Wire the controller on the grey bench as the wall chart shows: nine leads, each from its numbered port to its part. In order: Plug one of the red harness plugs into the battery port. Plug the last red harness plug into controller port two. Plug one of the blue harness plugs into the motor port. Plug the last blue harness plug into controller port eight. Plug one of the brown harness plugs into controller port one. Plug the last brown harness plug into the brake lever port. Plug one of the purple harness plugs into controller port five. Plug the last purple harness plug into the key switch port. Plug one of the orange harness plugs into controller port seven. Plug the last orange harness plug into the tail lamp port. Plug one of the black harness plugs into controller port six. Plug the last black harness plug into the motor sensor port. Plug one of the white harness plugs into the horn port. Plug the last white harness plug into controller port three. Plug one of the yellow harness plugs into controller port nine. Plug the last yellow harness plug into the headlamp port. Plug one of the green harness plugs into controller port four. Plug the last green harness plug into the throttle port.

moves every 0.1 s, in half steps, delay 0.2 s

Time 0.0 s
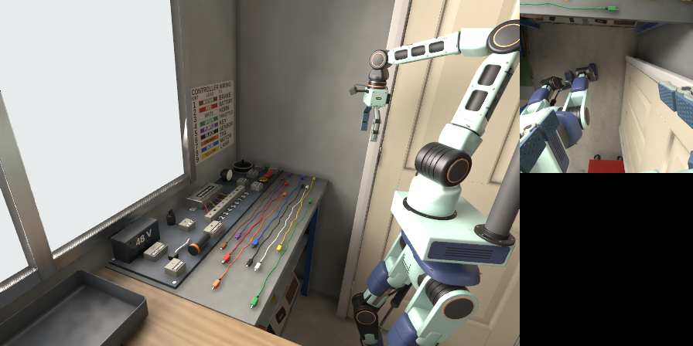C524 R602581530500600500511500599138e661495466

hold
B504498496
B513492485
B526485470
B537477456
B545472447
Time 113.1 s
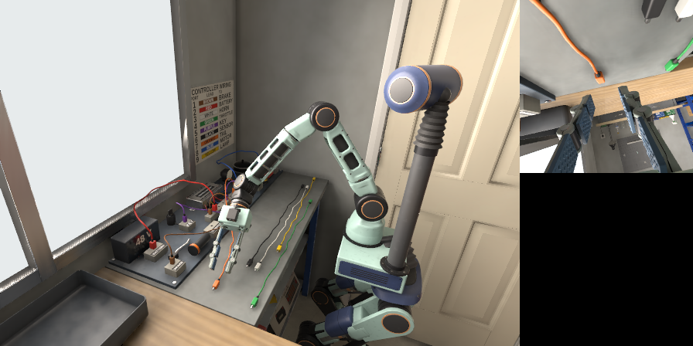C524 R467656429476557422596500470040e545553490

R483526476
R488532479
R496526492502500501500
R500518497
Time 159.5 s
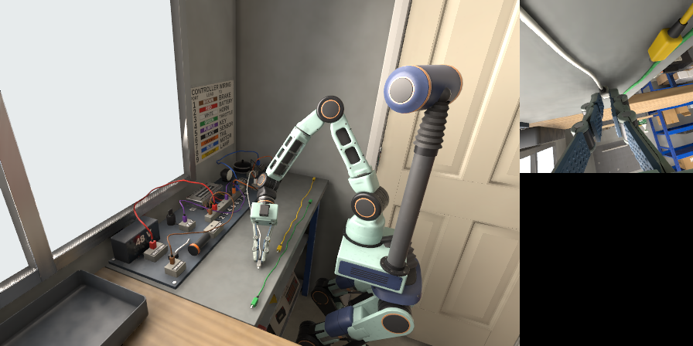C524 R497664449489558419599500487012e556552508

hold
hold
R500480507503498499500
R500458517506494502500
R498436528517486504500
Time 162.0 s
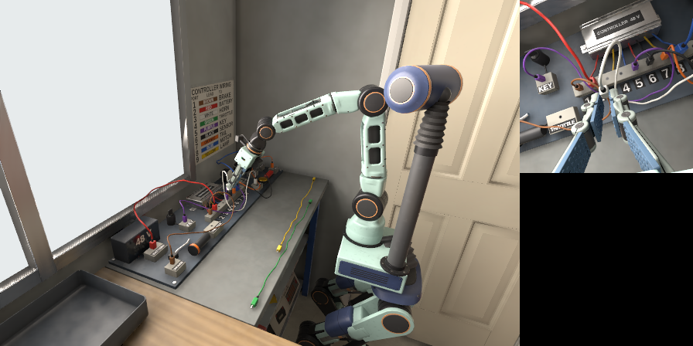C524 R468632517453586521547504588012e581539487

R481544506
R491522503502498501500
R497508501
hold
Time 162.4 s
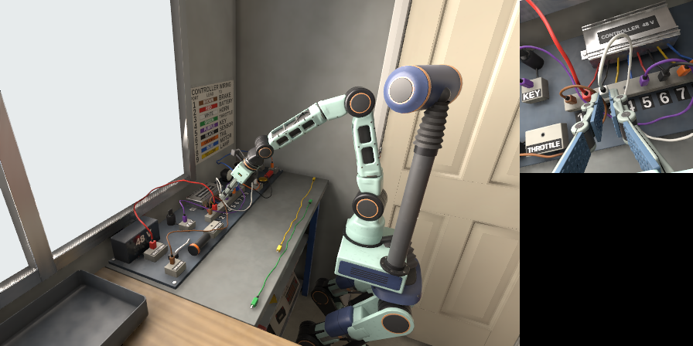C524 R462645520447582522541501591012e572541491

hold
hold
R494514501
R491528503499500502500
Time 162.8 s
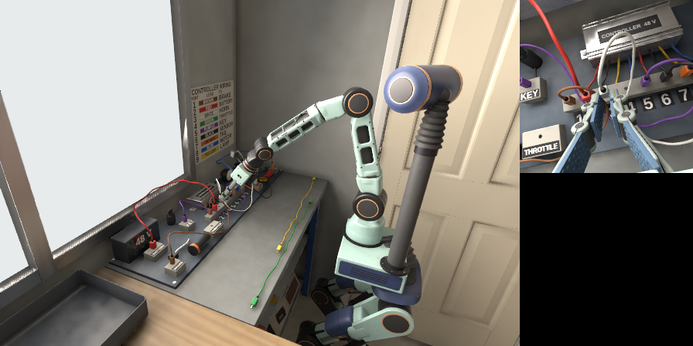C524 R462646520447582523540501591012e572541491

R488528504
R489520505
R495514504
R500514500
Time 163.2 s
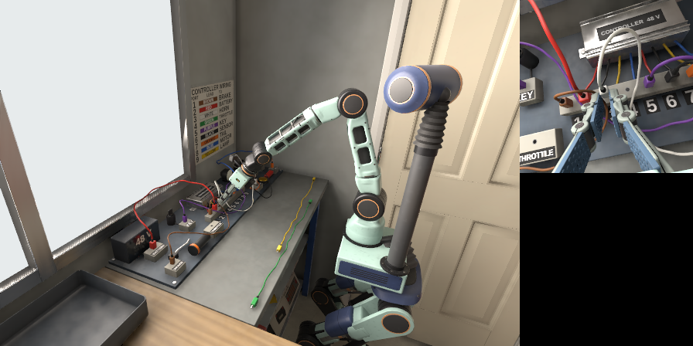C524 R460650521446581522540502591012e569543492

R500512500
hold
hold
R500514500
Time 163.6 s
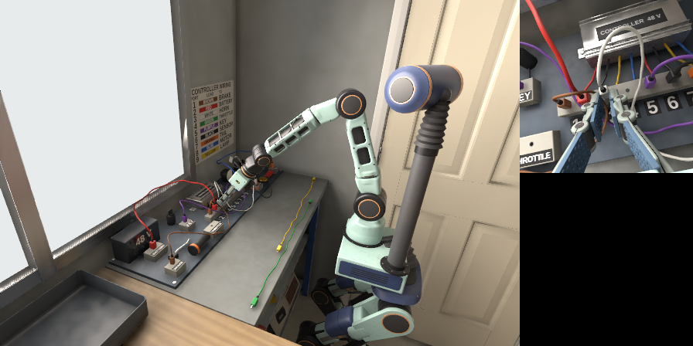C524 R459652521446581522540502592012e567543492

R500522500
R498526499
R498530499
hold
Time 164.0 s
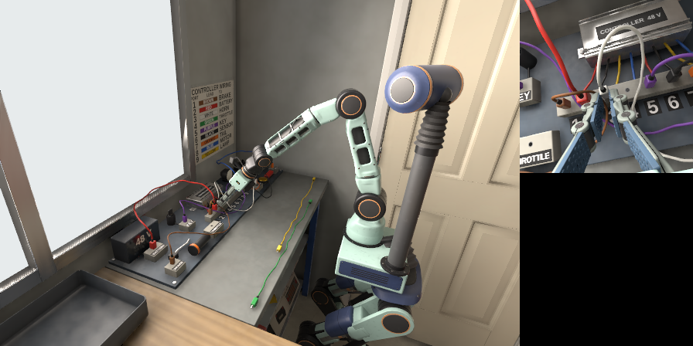C524 R460653521445580523540502592012e566543492

R500520500
R499510502
R499500502
R499498502
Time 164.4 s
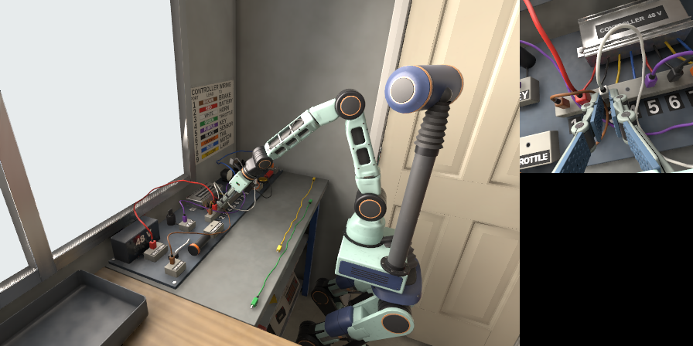C524 R459653521445580523540502592012e566543492

R500498500
hold
hold
R500498500500500500510
hold
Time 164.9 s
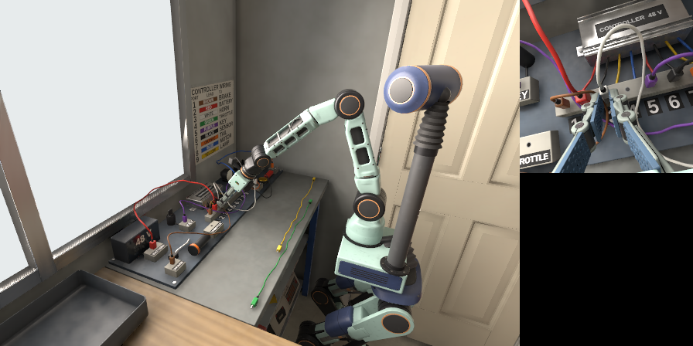C524 R459653521446581522540502592012e566543493

hold
hold
R504492498
R512476494
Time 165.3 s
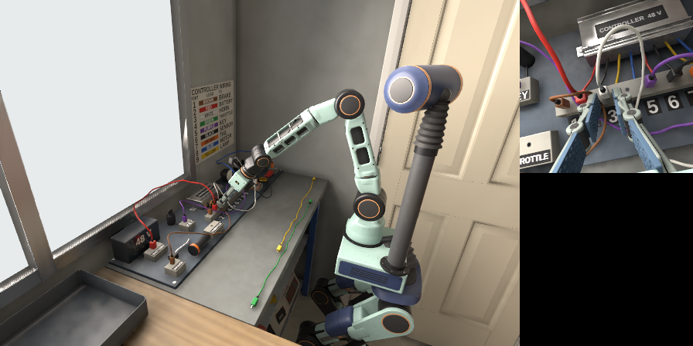C524 R459653521446581522540502592022e566543493

R521456490498502499500
R531438487498506496500
R537426482491514492518
R545422473483522486500
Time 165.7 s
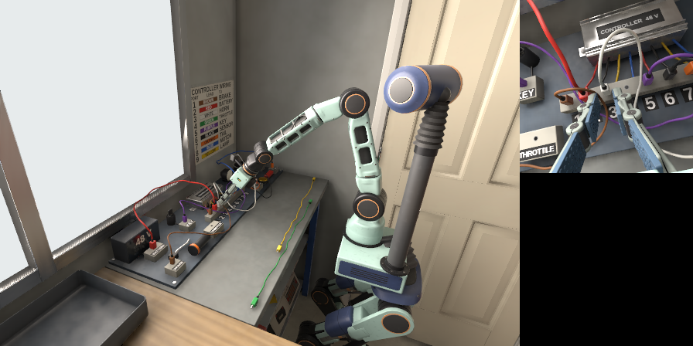C524 R462648520447582522541502591022e571542491

R556428466475530480500
R563440459468538476500
R568456455463540472500
R571470450459540471500
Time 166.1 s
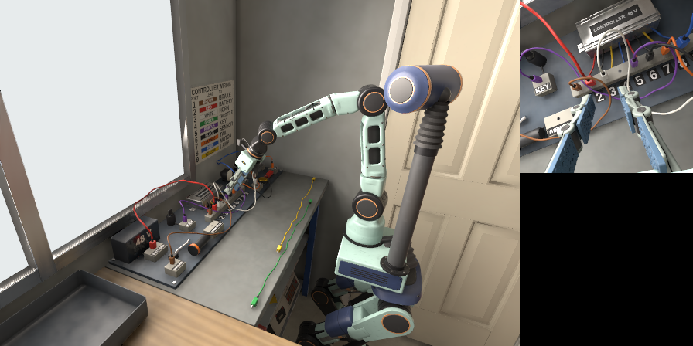C524 R472631515458588520555508583040e583539485

R574484449456538472500
R573498451453538472500
R572510453451538473500
R572518453449536475500
